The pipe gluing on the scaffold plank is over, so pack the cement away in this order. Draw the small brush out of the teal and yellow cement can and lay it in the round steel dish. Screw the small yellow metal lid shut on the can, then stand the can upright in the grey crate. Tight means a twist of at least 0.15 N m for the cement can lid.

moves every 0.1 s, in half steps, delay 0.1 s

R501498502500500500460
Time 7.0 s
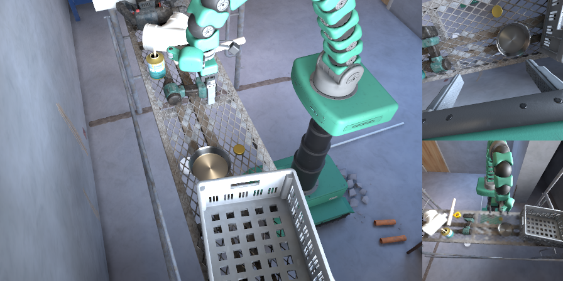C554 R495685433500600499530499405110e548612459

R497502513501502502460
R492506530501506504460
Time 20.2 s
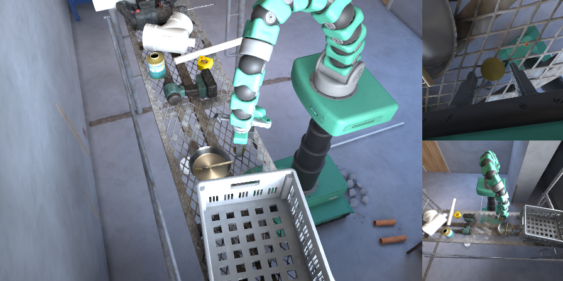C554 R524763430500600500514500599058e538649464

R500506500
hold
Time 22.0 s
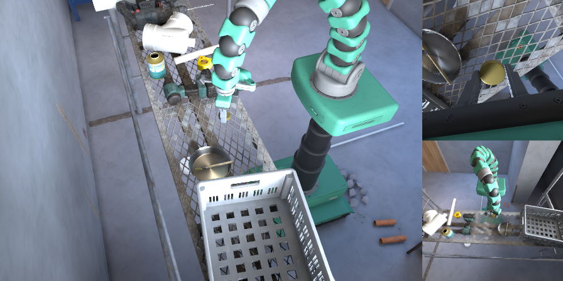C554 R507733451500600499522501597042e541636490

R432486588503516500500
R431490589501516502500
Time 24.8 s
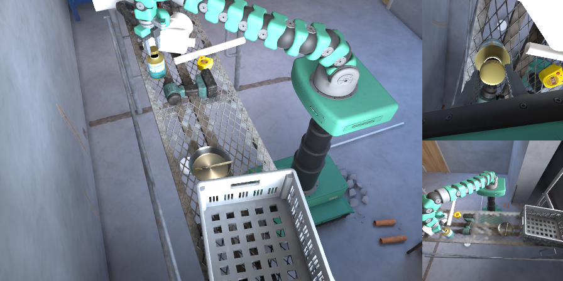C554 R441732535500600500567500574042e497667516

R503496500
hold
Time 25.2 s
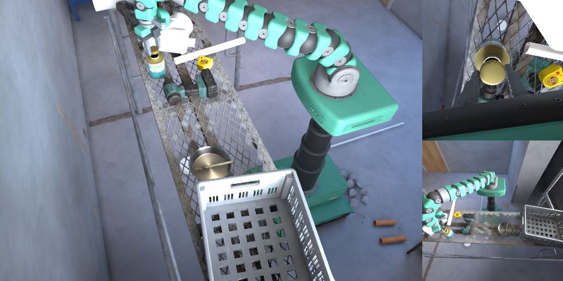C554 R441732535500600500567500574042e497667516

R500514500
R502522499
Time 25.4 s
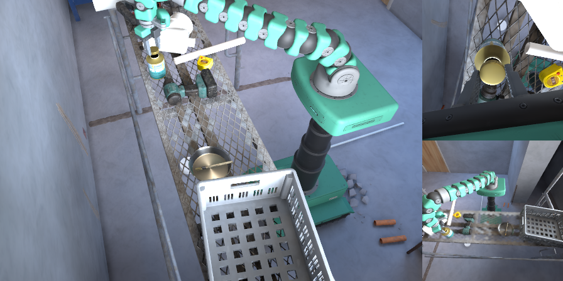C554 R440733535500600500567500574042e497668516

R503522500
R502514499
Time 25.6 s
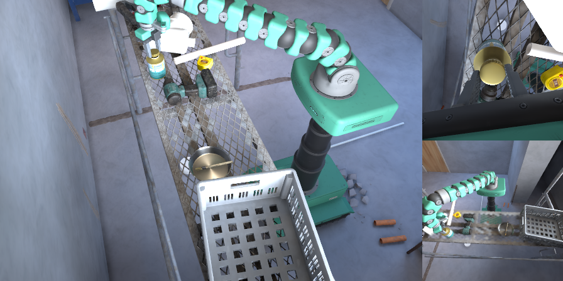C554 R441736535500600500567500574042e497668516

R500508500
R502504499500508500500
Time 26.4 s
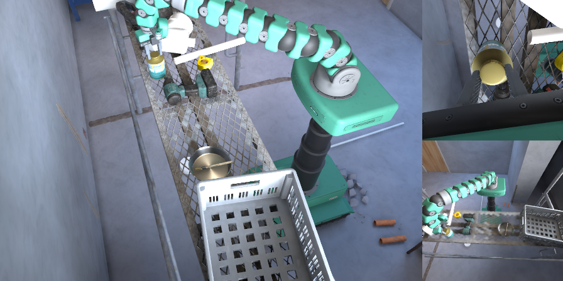C554 R441738534500600500588500547042e497670514

hold
R501504502500502500500
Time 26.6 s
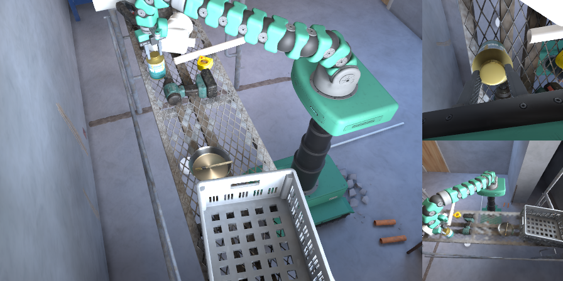C554 R441738534500600500588500547042e497671514

R501508502500520500500
R501514502500542500500
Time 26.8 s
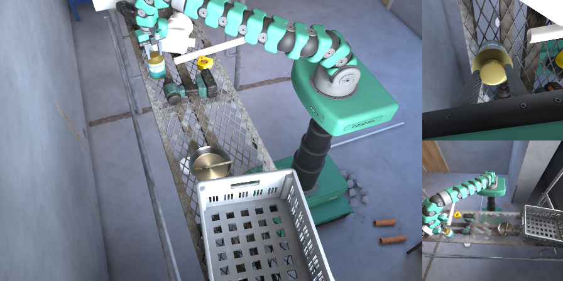C554 R441738534500600500591500541042e497672514

R501516502500560500500
R501518502500572500500
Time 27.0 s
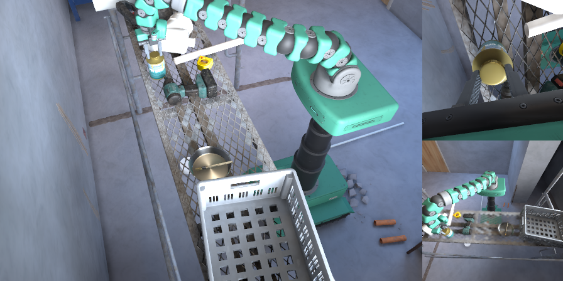C554 R441738534500600500598500521042e496674513

R501520502500580500500
R501520502500582500500
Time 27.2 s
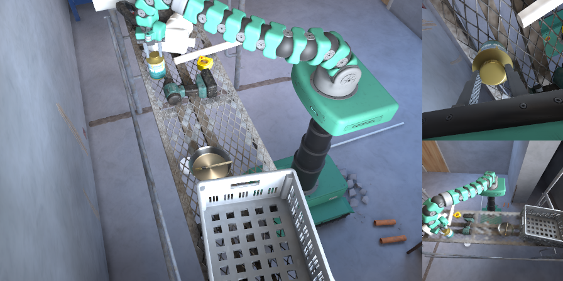C554 R441739534500600500600500492042e496677512

R501518502500580500500
R501518502500580500500
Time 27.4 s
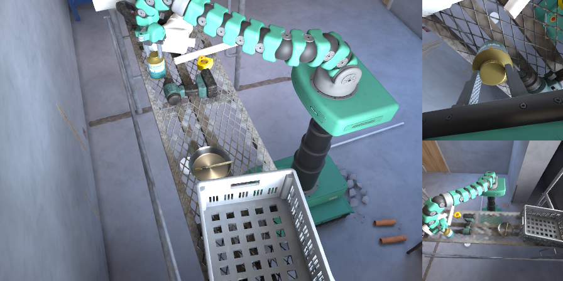C554 R440739535499600500593501463042e496679512

R501520502500582500500
R501520502500580500500
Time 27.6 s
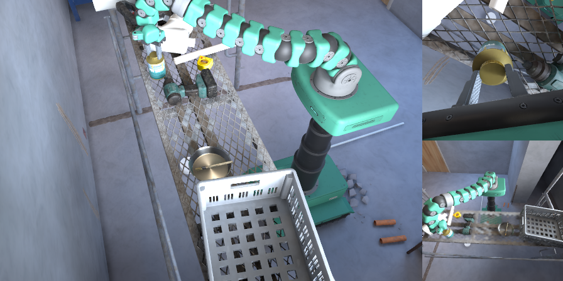C554 R440739535499600500578501437042e496679512

R501520502499580498500
R501520502499580498500
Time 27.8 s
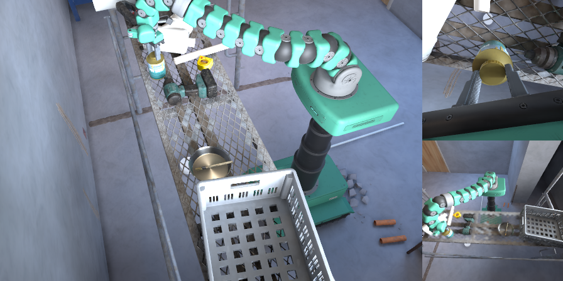C554 R440739535499600500556501417042e496680512

R503520500502582499500
R503520500502582499500
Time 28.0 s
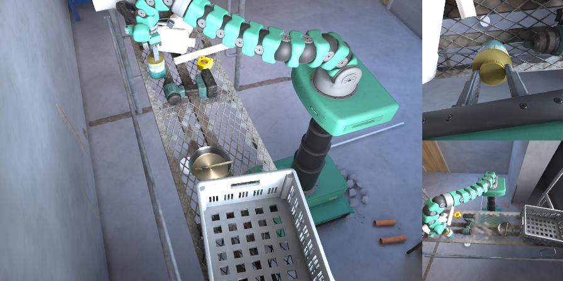C554 R440739535499600500529501404042e496680512

R503520500499580498500
R503518500499580498500
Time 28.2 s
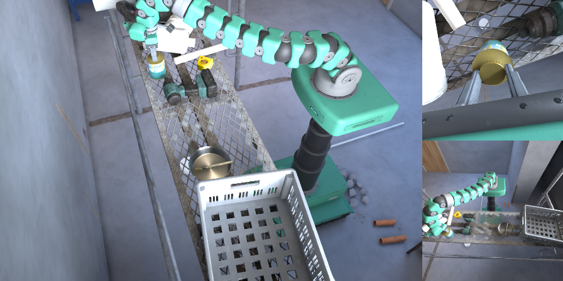C554 R440739535499600500499500400042e496680512

R503518500499580498500
R503520500499580498500
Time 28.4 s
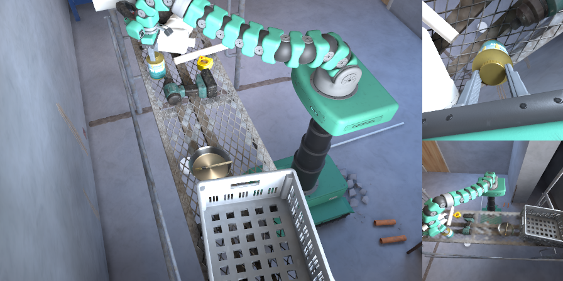C554 R440739535499600500470500405042e496680512

R503520500500582497500
R503520500500582497500
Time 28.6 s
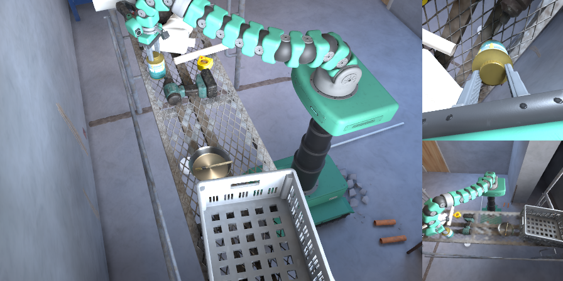C554 R440739535499600500443500418042e495680512

R503520500502580499500
R503518500502580499500
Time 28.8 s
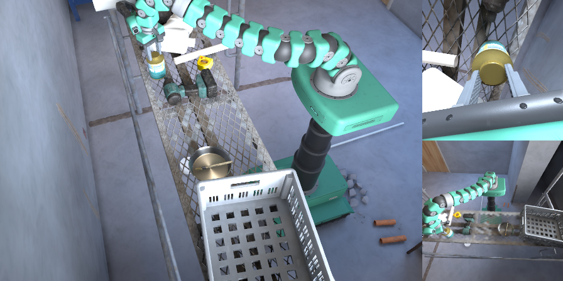C554 R440739535499600500421500438042e496680512

R503518500499580498500
R503520500499580498500
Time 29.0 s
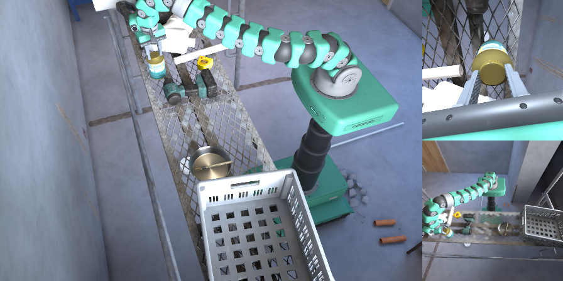C554 R441739535499600500407499464042e496680512

R503520500500582497500
R503520500500582497500
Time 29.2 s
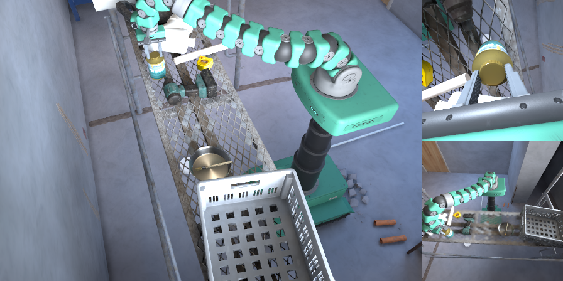C554 R441739535499600500400499493042e496680512

R503520500499580498500
R503518500500580497500
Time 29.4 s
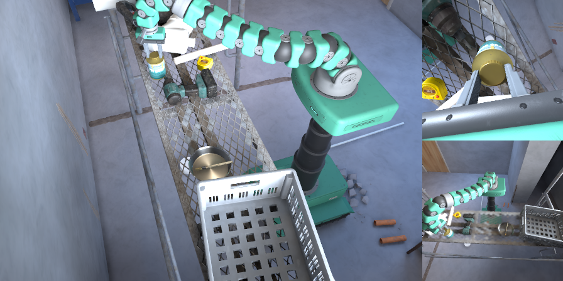C554 R441739535499600500403499523042e496680512

R503520500500582497500
R503520500499580498500
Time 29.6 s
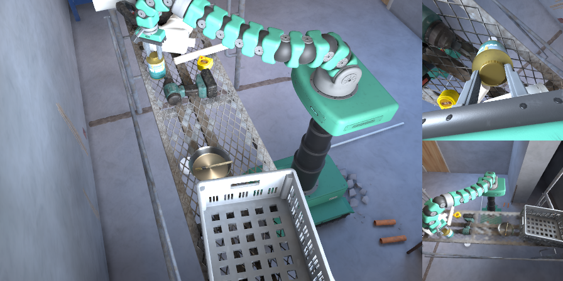C554 R441739535499600500414499551042e496680512

R503520500499580498500
R503520500500580497500
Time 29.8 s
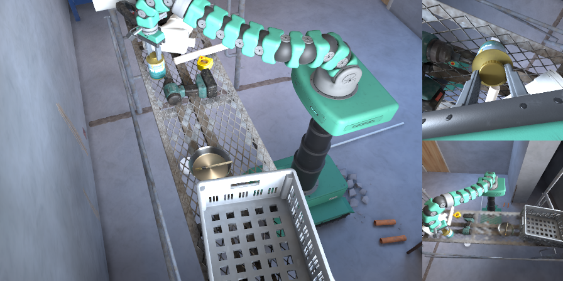C554 R441739535499600500432499574042e496680512

R503518500500578497500
R503512500499564498500
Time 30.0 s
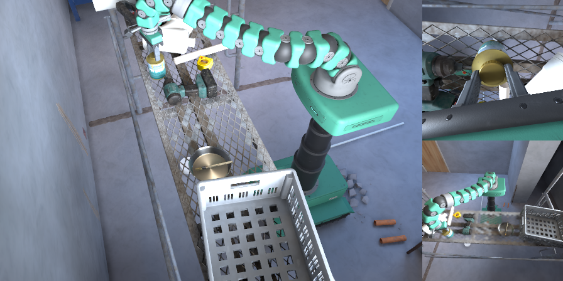C554 R441739535499600500456499590042e496680512

R501508502499546498510
R501506502499524498500
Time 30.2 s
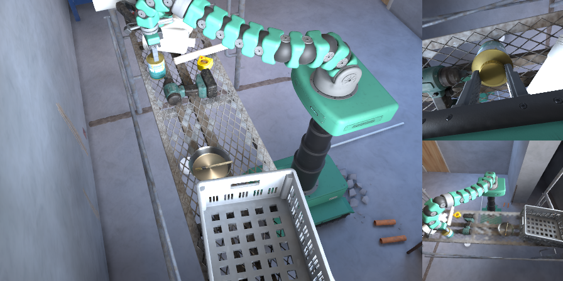C554 R441740535499600500473500596042e496680512

hold
hold
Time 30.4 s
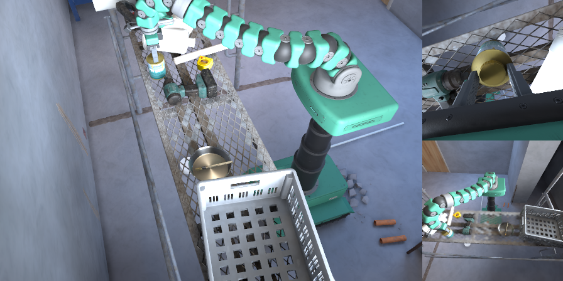C554 R440741535500600500476500597052e496681512

R503494500500494500500
R503490500500468500500
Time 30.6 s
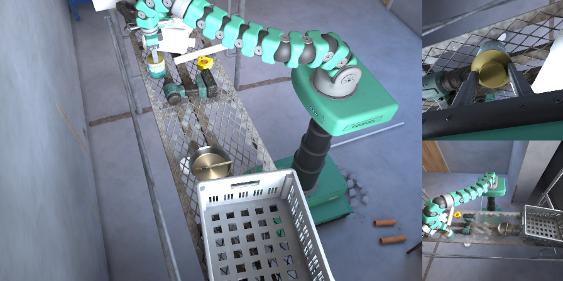C554 R441740535500600500475500597052e496681512

R502486499500438500500
R501486502500422500500
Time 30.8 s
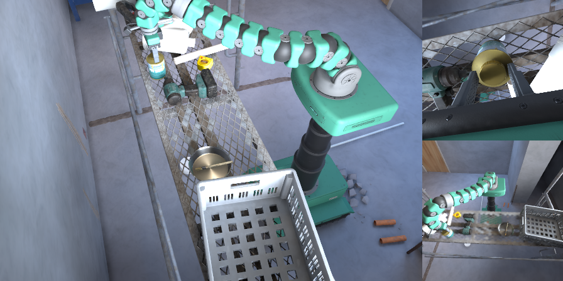C554 R441739535500600500454500589052e496679512

R500490500500420500500
R500494500500420500500
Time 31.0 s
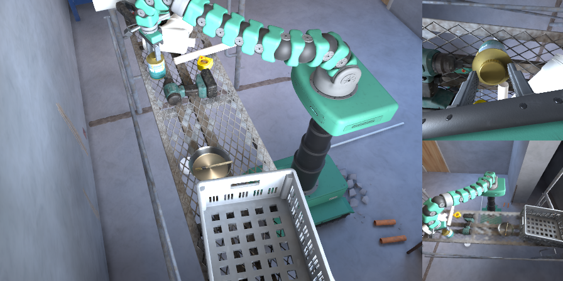C554 R441738534500600500430500571052e496677512

R501498502500420500500
R504498502500420500500
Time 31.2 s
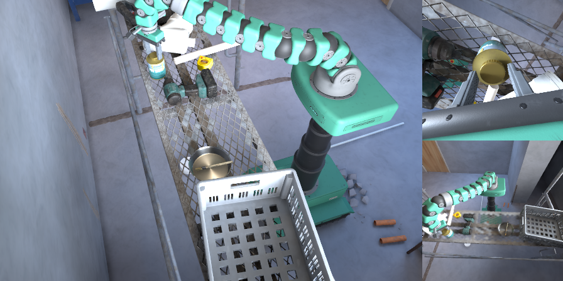C554 R440738535500600500412500547052e496675513

R503498500500422500500
R500496500498420501500
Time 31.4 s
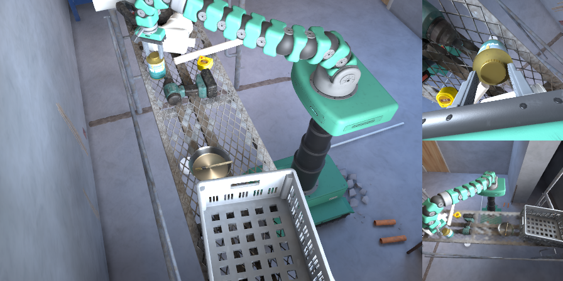C554 R440738535500600500402500519052e497672514

R503500500500420500500
R501500502500424500460
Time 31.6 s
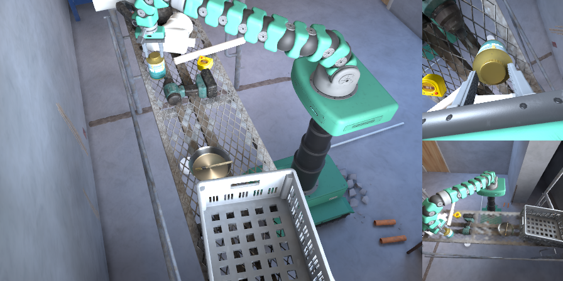C554 R441739535501600500401501489052e497669515

R500496500498448501460
R503498500498478501460
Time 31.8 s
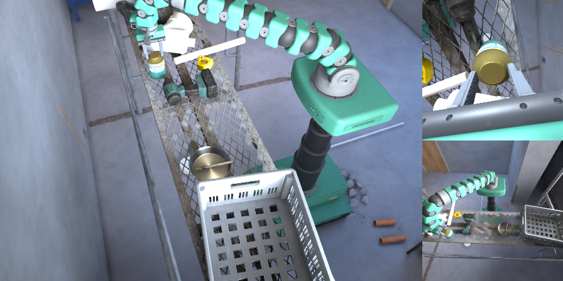C554 R440739535501600500405501468051e497668516

R503496500500496500460
R502498499500500500490
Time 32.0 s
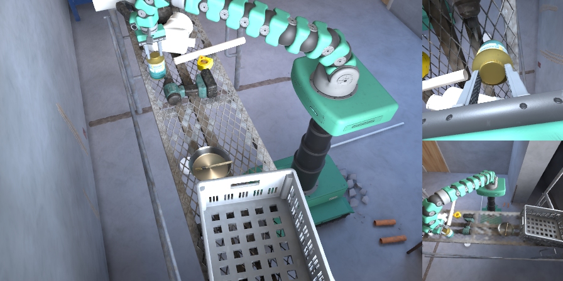C554 R441739535501600500406501466042e497667516

R500504500500502500490
R502508499500502500490
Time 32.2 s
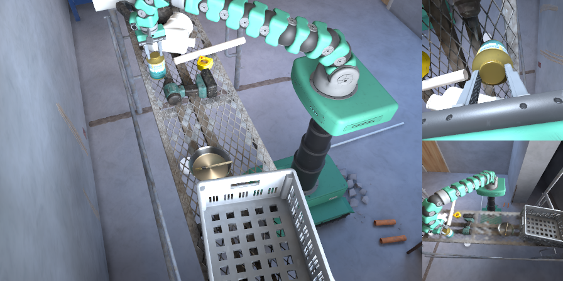C554 R441739535500600500406501466042e497667516

R500514500
R500518500
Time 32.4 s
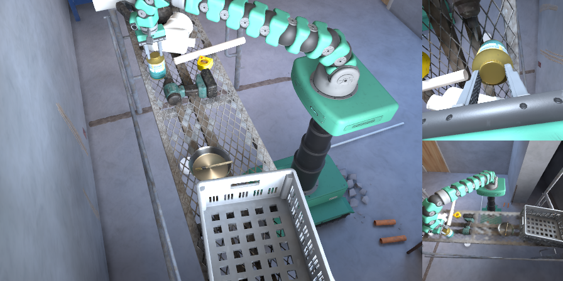C554 R441739535500600500406500466042e497668516

R500518500500500500500
R500520500
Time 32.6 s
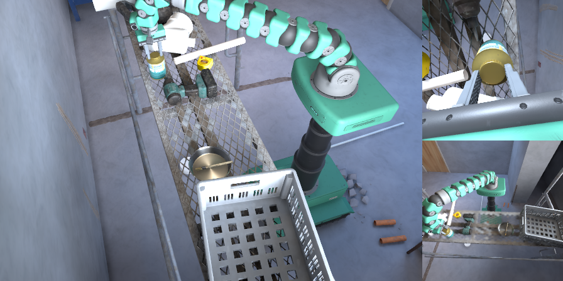C554 R441739535500600501406500466042e497668516

R500520500500510500500
R500520500500522500500
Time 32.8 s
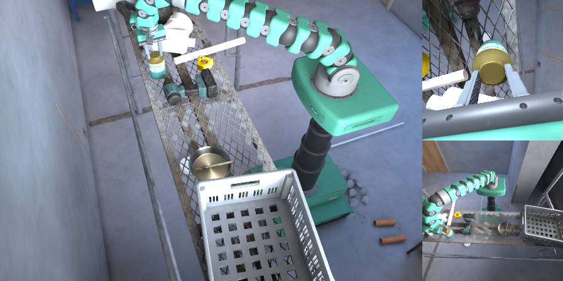C554 R441739535500600501405500469042e497667516

R500520500499540498500
R500522500499556498500
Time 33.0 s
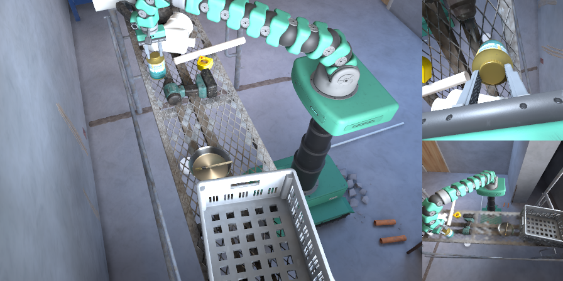C554 R441739535500600500402500482042e497669516

R500522500500564500500
R500520500500566500500
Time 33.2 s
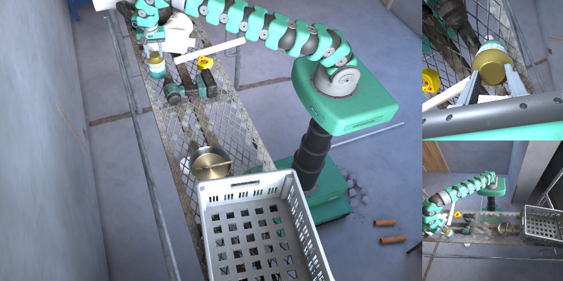C554 R441739535499600500400499505042e497670515

R500520500502568499500
R500520500502568499500
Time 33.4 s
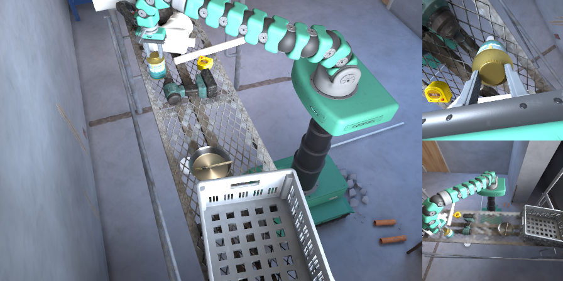C554 R441739535500600500404500529042e497673513

R500520500502566499500
R500520500499566498500
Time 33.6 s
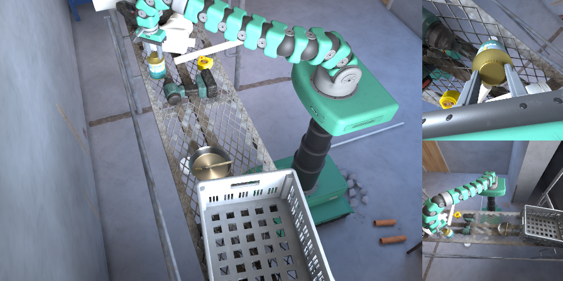C554 R441739535500600500414500551042e496676512

R500520500499568498500
R500518500500566500500
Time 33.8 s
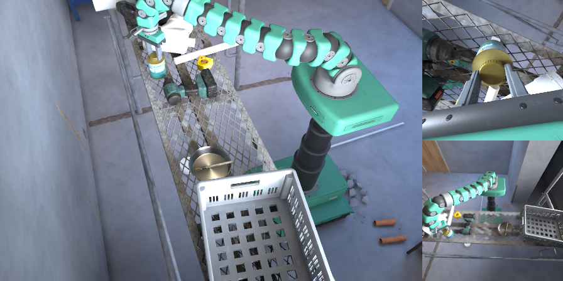C554 R441740535500600500429500570042e496679512

R500518500502554499500
R501518502500536497500
